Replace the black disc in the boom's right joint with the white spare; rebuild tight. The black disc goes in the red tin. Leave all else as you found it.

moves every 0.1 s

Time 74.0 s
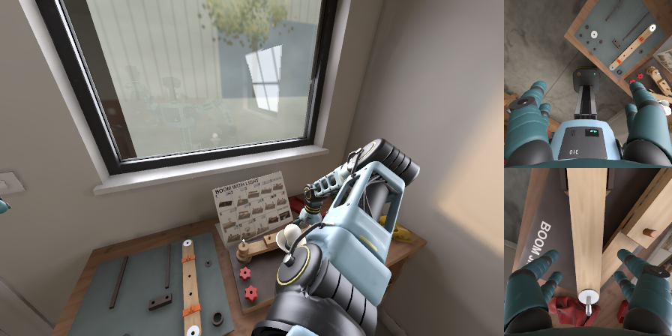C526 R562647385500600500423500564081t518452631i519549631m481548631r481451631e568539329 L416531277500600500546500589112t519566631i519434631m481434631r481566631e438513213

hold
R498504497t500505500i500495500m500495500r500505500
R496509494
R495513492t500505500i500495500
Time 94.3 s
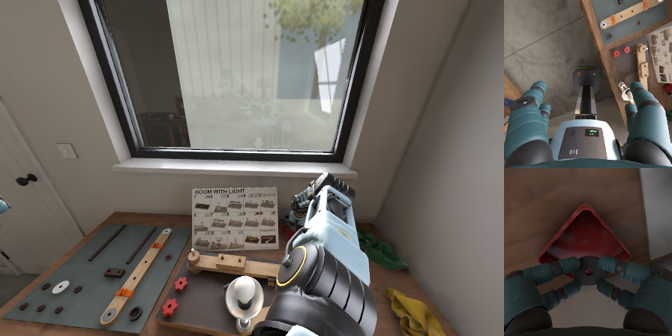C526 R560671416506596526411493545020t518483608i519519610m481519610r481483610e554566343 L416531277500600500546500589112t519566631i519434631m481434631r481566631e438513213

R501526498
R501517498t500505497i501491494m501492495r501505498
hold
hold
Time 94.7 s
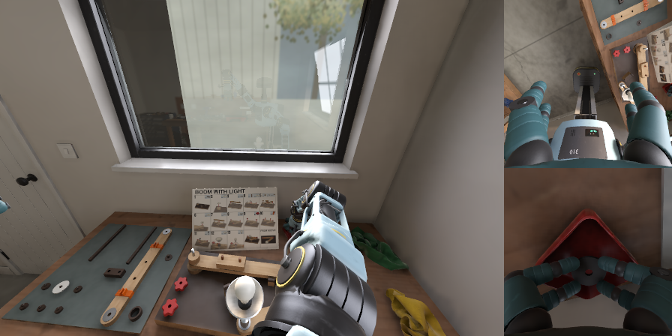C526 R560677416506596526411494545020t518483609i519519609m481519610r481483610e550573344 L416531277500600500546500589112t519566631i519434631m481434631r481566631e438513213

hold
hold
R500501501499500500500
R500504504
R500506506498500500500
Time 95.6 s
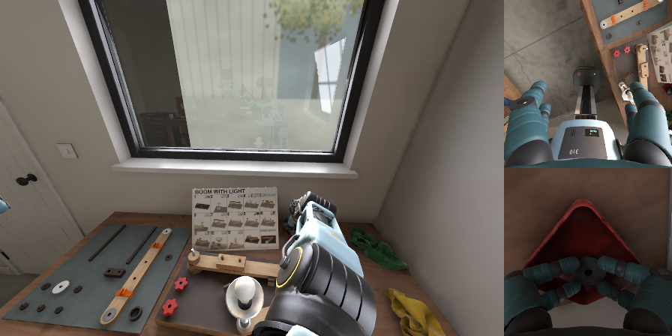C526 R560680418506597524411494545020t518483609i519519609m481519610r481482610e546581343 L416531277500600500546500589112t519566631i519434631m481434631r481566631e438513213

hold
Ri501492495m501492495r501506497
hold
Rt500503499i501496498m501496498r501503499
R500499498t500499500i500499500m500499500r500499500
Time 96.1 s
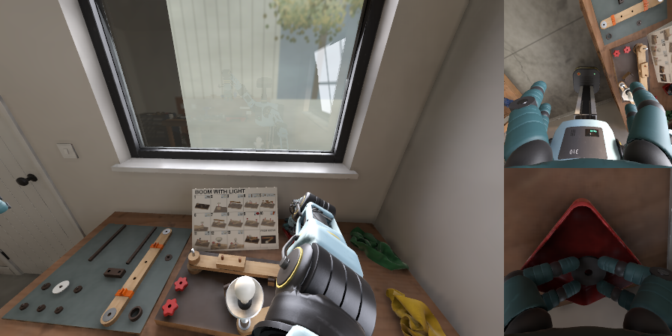C526 R560680419505597524411494545020t518483609i519519609m481519610r481482610e545582343 L416531277500600500546500589112t519566631i519434631m481434631r481566631e438513213

R500492498t500498500i500502500m500502500r500498500
R500480498t500495500i500505500m500505500r500495500
R500468497t500492502i500508502m500508501r500491501
R501461496
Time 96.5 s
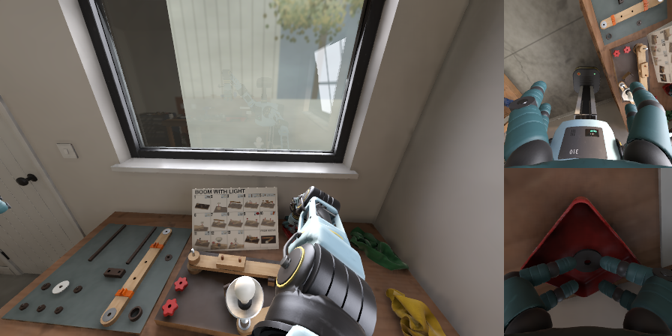C526 R560675419506597524411494545029t518478609i519523610m481523610r481478611e548575344 L416531277500600500546500589112t519566631i519434631m481434631r481566631e438513213

R501457493i500504501r500495500
R500453489
R499447482e531452484
R499439474499500500500
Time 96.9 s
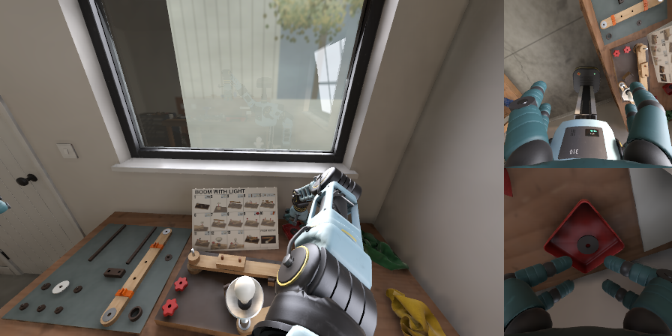C526 R560660416506597524411494545036t518474611i519526611m481526611r481474611e557559342 L416531277500600500546500589112t519566631i519434631m481434631r481566631e438513213

R498433467
R498430463
R498430463
R498431464e517451460
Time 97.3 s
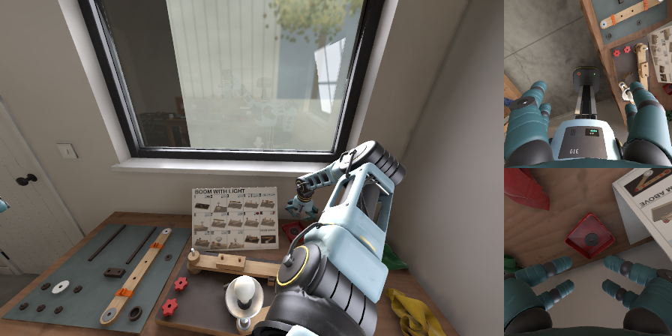C526 R559638405506597525411494545036t518474611i519526611m481526611r481474611e566538331 L416531277500600500546500589112t519566631i519434631m481434631r481566631e438513214

R498440468e514461462
R499452474
R500468482
R500483490
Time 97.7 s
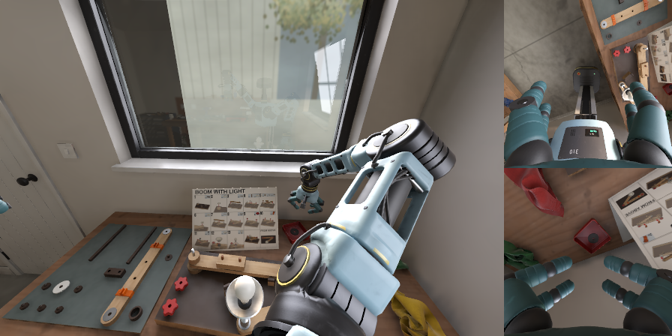C526 R559621397506597524411494545036t518474611i519526611m481526611r481474611e570527319 L416531277500600500546500589112t519566631i519434631m481434631r481566631e438513214

hold
hold
hold
hold
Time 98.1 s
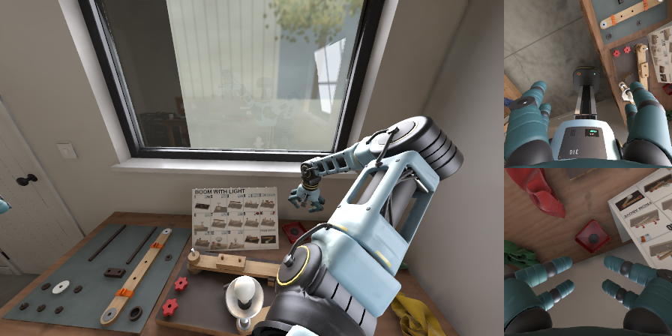C526 R558619396506597523411494545036t518474611i519526611m481526611r481474611e570526318 L416531277500600500546500589112t519566631i519434631m481434631r481566631e438513213

hold
B503501501
B508503503
B515505505
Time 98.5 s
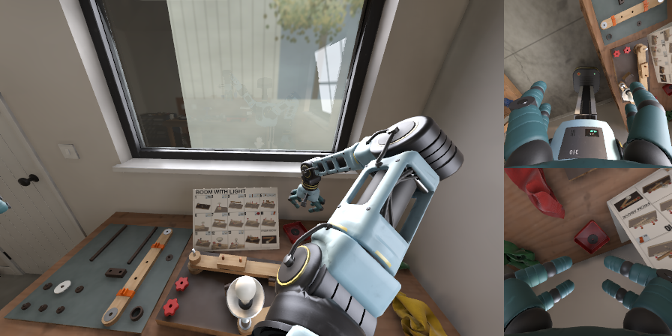C526 R558619396505597523411494545036t518474611i519526611m481526611r481474611e569526318 L415531277500600500546500589112t519566631i519434631m481434631r481566631e436513214

B521507506
B526509508
B531512510
B537514512
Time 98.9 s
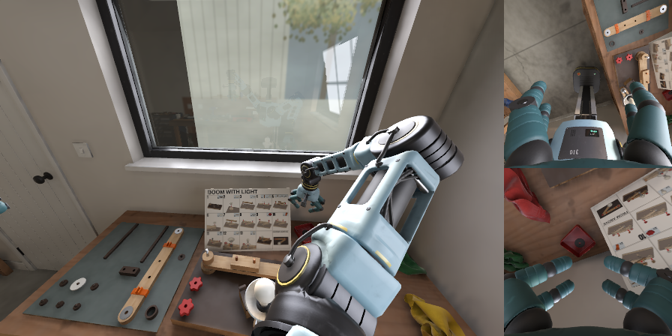C526 R558619395506597523411494545036t518474611i519526611m481526611r481474611e570526318 L415531277500600500546500589112t519566631i519434631m481434631r481566631e437513213

B542515513
B546516514
B549518516
B553519517
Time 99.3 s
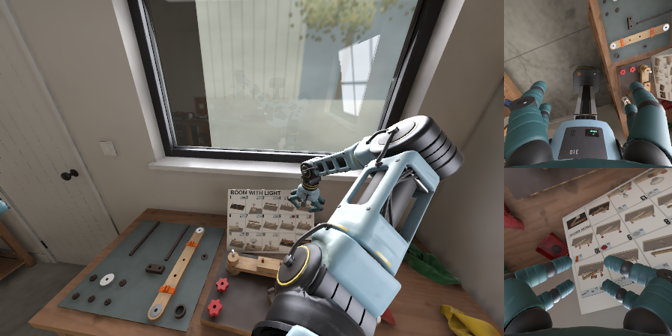C526 R558619396506597523411494545036t518474611i519526611m481526611r481474611e566526319 L415531277500600500546500589112t519566631i519434631m481434631r481566631e434513213

B556520518
B558521518
B560522519
B561523520
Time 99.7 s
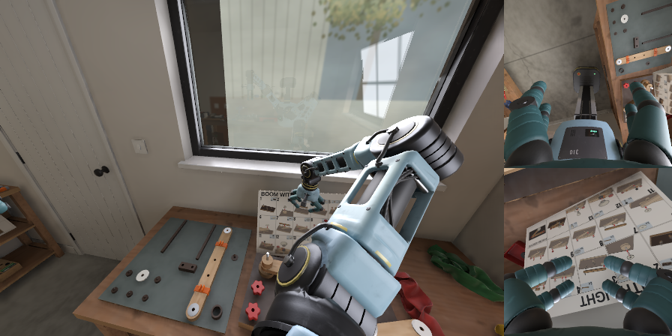C526 R558619395506597523411494545036t518474611i519526611m481526611r481474611e570526318 L415531277500600500546500589112t519566631i519434631m481434631r481566631e437513213

B562523520
B562523520
B561523519
B560522519
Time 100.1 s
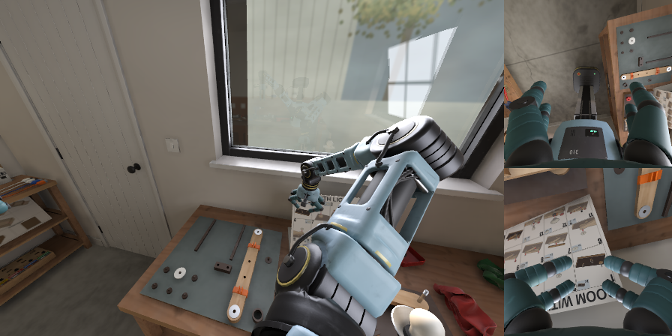C526 R558619395506597523411495545036t518474611i519526611m481526611r481474611e566526319 L416531277500600500546500589112t519566631i519434631m481434631r481566631e434513213

B559521519
B556521518
B553520517
B550518516
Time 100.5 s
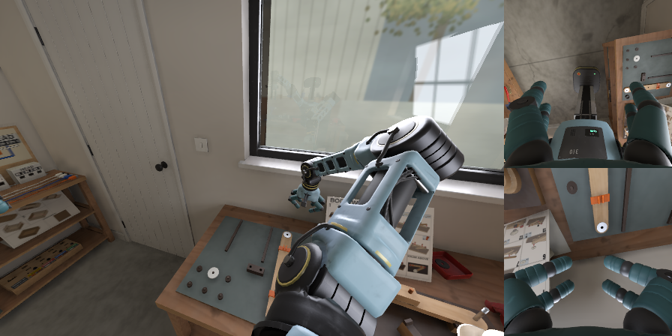C526 R559619395506597523411495545036t518474611i519526611m481526611r481474611e571526318 L416531277500600500546500589112t519566631i519434631m481434631r481566631e438513213

B547517515
B542515513
B537513512
B532512510
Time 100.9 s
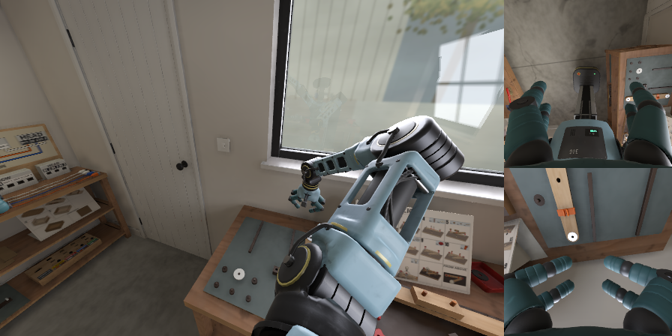C526 R559619395506597523411495545036t518474611i519526611m481526611r481474611e571526318 L416531277500600500546500589112t519566631i519434631m481434631r481566631e439513213

B527510508
B522507507
B516505505
B510504503
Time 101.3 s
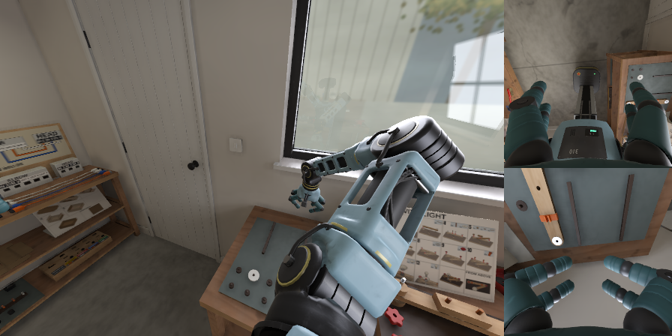C526 R559619395506597523411495545036t518474611i519526611m481526611r481474611e571526318 L416531277500600500546500589112t519566631i519434631m481434631r481566631e439513213

hold
hold
hold
hold
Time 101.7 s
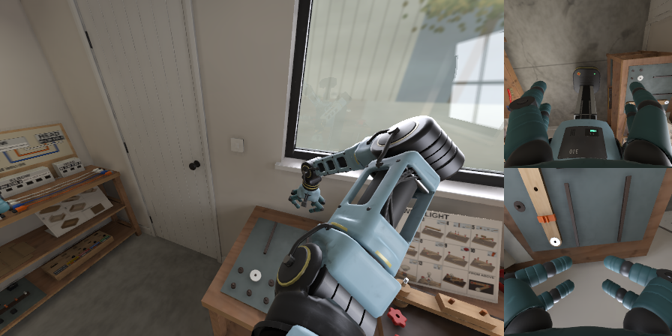C526 R559619396506597523411494545036t518474611i519526611m481526611r481474611e570526318 L416531277500600500546500589112t519566631i519434631m481434631r481566631e438513213

hold
hold
hold
hold
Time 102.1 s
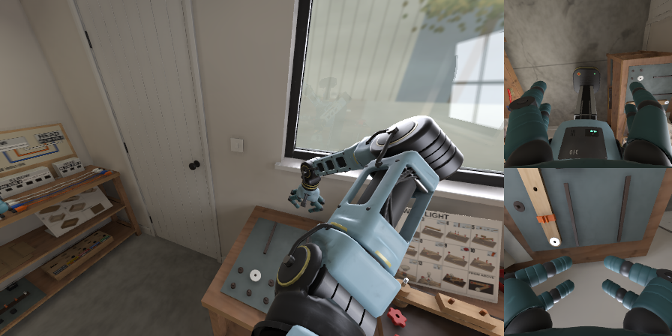C526 R558619396506597523411495545036t518474611i519526611m481526611r481474611e571526318 L416531277500600500546500589112t519566631i519434631m481434631r481566631e438513213

hold
hold
hold
hold
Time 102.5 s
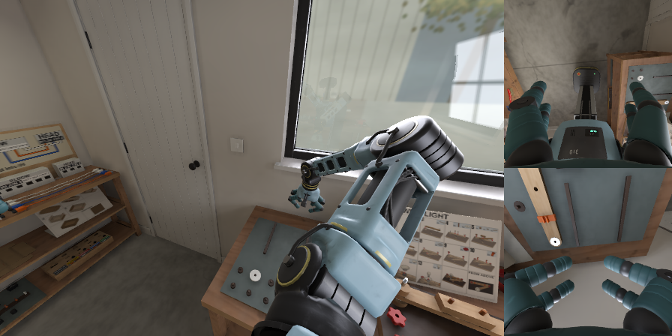C526 R558619396506597523411494545036t518474611i519526611m481526611r481474611e570526318 L416531277500600500546500589112t519566631i519434631m481434631r481566631e438513214

R488507491498487498500
R476516483495473495500
R462527473493462493500
R453535467492457493500
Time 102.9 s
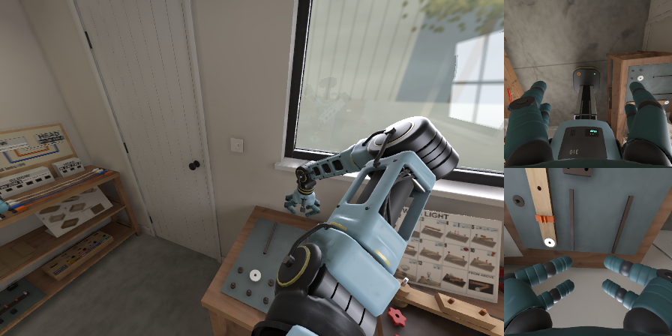C526 R552624391505598520403500523036t518474611i519526611m481526611r481474611e569527320 L416531277500600500546500589112t519566631i519434631m481434631r481566631e438513214

R448541464492457494500e492514520
R447543462492458495500e491518523
R448545462493460496500
R448545461493461497500
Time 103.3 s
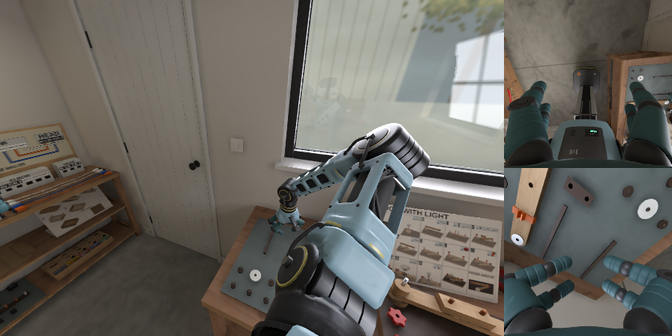C526 R534638379504599513404507473036t518474611i519526611m481526611r481474611e566531327 L416531277500600500546500589112t519566631i519434631m481434631r481566631e438513214

R449546461493461498500
R450547461493460498500
R452548462493458499500
R454547464494457500500
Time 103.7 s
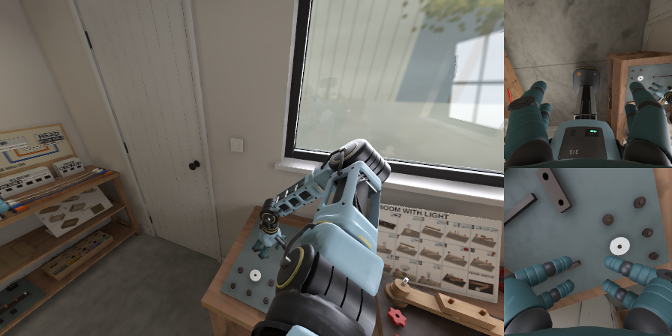C526 R517655367502600506427506432036t518474611i519526611m481526611r481474611e560543337 L416531277500600500546500589112t519566631i519434631m481434631r481566631e438513214

R462541469494459501500
R471532476495465501500
R483520485497477501500
R492509492499488501500
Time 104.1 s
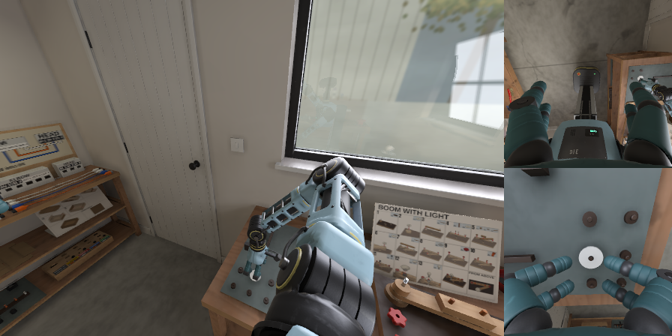C526 R506667358501600500461501408036t518474611i519526611m481526611r481474611e556555342 L416531277500600500546500589112t519566631i519434631m481434631r481566631e438513213

hold
hold
hold
hold
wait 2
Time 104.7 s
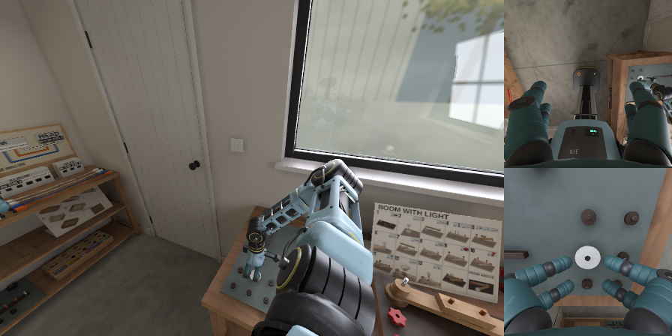C526 R505668358500600500465500406036t518474611i519526611m481526611r481474611e555556343 L416531277500600500546500589112t519566631i519434631m481434631r481566631e438513213

R501499499
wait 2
R500513500
R499526500
R499532500
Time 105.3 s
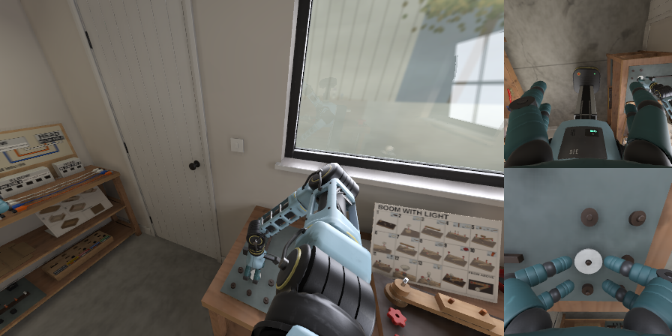C526 R505673358500600500465500406036t518474611i519526611m481526611r481474611e554559344 L416531277500600500546500589112t519566631i519434631m481434631r481566631e438513214

R499528499500500500500
R500518499
R500509498
hold
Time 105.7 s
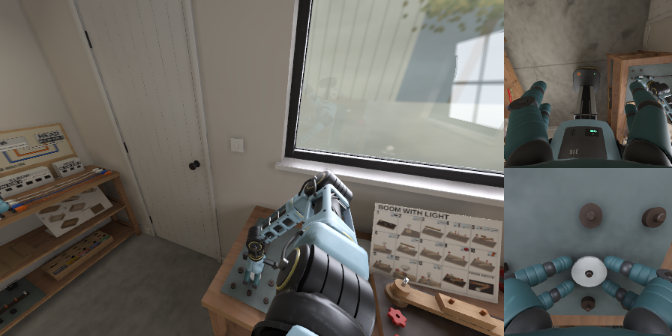C526 R505679358500600500465500406036t518474611i519526611m481526611r481474611e552565344 L416531277500600500546500589112t519566631i519434631m481434631r481566631e438513213

hold
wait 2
Rt500503498i500497498m500497498r500503498
hold
Rt500503499i500496499m500497499r500504499
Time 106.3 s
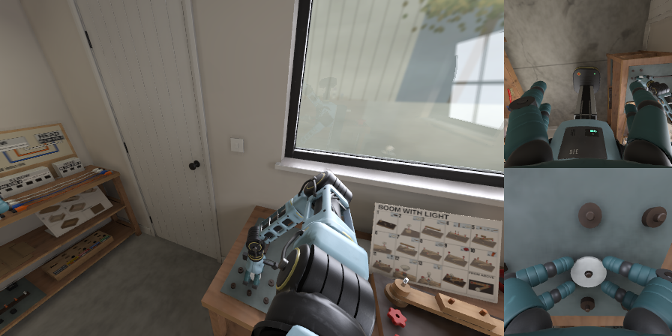C526 R505679358500600500465500406032t518476609i519524609m481524609r481476609e552565344 L416531277500600500546500589112t519566631i519434631m481434631r481566631e438513213

Rt500505500i500496500m500496500r500505500
Rt500505500i500495500m500495500r500505500
Rt500505500i500495500m500495500r500505500
Rt500501499i500499499m500499499r500501499
Rt500502498i500497497m500497497r500503497
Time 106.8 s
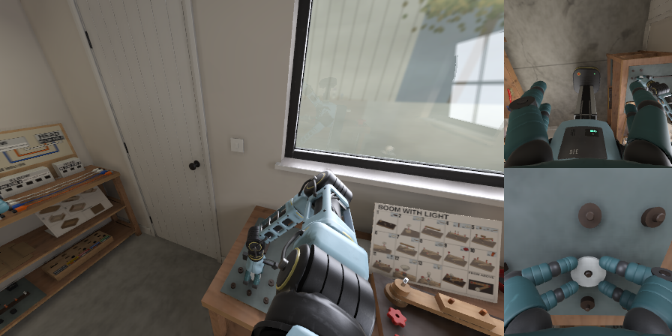C526 R505679358500600500465500406024t518481610i519521610m481521610r481480610e552565344 L416531277500600500546500589112t519566631i519434631m481434631r481566631e438513214

Ri500496497m500496497r500504497
Rt500503499i500495498m500495498r500505498
R501495499
R501486499t500503499i500495498m500495498r500505498
R501471499t500503498
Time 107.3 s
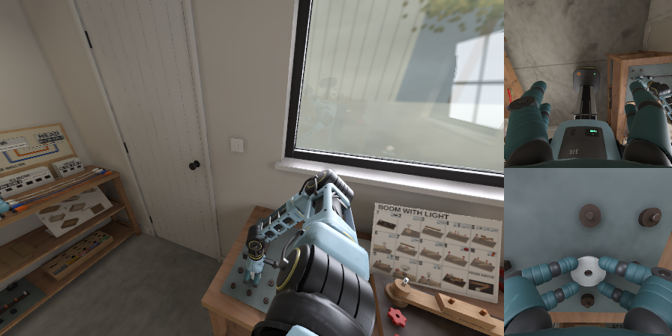C526 R505677358500600500465500406022t518481609i519520609m481520609r481481609e553564344 L416531277500600500546500589112t519566631i519434631m481434631r481566631e438513213

R501456499t500504498i500494497m500494497r500506497
R500443498
R500433499e518458485
R500428498
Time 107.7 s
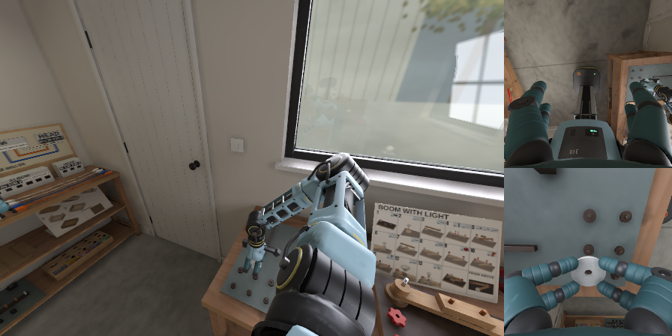C526 R505658358500600501465501406022t518482609i519520609m481520609r481481609e557551341 L416531277500600500546500589112t519566631i519434631m481434631r481566631e438513213

R500427499
R500435498
R500448498
R500466498
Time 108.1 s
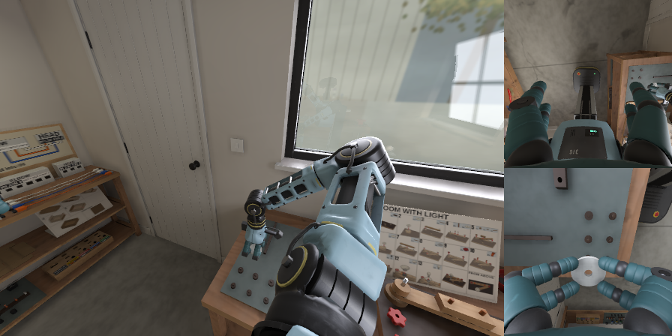C526 R505637358500600501465501406022t518482609i519520609m481520609r481481609e563539334 L416531277500600500546500589112t519566631i519434631m481434631r481566631e438513214

R501481499
hold
hold
R500499499
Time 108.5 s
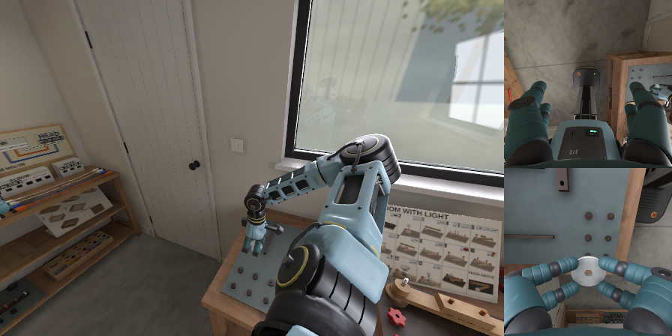C526 R505634358500600500465500406022t518482609i519520609m481520609r481481609e564537332 L416531277500600500546500589112t519566631i519434631m481434631r481566631e438513213

hold
hold
B497499494
B492499482
B487498470
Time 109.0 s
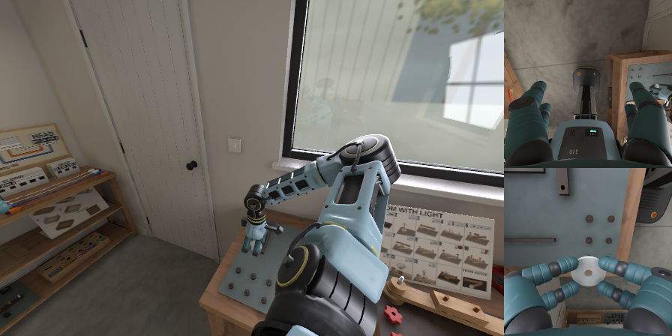C526 R506634358500600500465500406022t518482609i519520609m481520609r481481609e565537332 L416532277500600500546500589112t519566631i519434631m481434631r481566631e439513213

B482497459
B478497448
B474497439
B471496433
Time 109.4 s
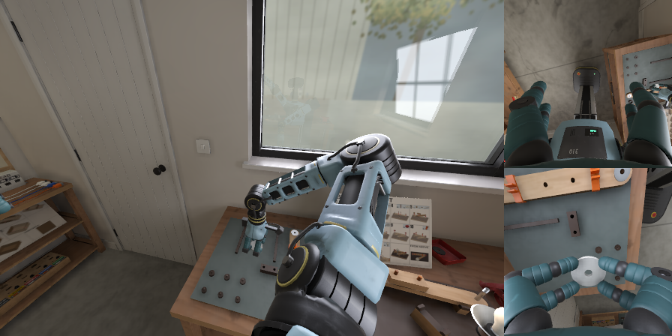C526 R505634358500600500465500406022t518482609i519520609m481520609r481481609e564537332 L416531277500600500546500589112t519566631i519434631m481434631r481566631e438512213

B469496428
B468496425
B467496424
B468496426
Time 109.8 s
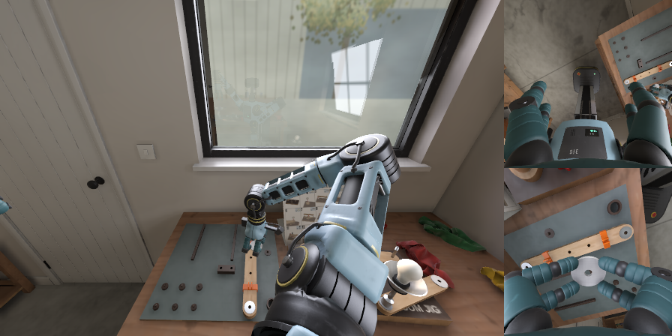C526 R505634358500600500465500406022t518482609i519520609m481520609r481481609e564537332 L416531277500600500546500589112t519566631i519434631m481434631r481566631e438513213

B469496430
B472497435
B475497443
B479497452
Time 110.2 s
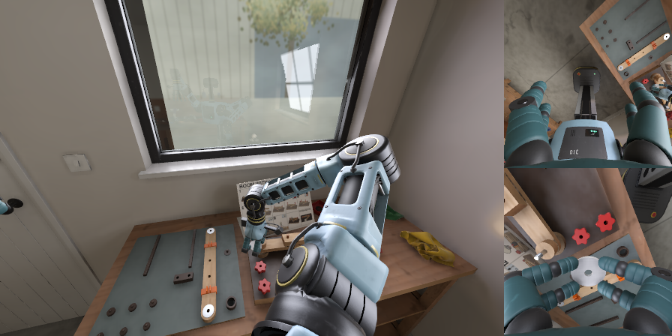C526 R504634358500600500465500406022t518482609i519520609m481520609r481481609e563537332 L415531277500600500546500589112t519566631i519434631m481434631r481566631e437513213

B484497463
B490498475
B495499487
hold
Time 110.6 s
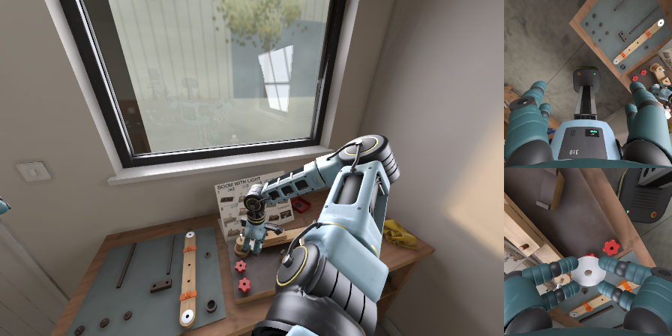C526 R504634358500600500465500406022t518482609i519520609m481520609r481481609e563537332 L415531277500600500546500589112t519566631i519434631m481434631r481566631e437513213

hold
hold
hold
hold
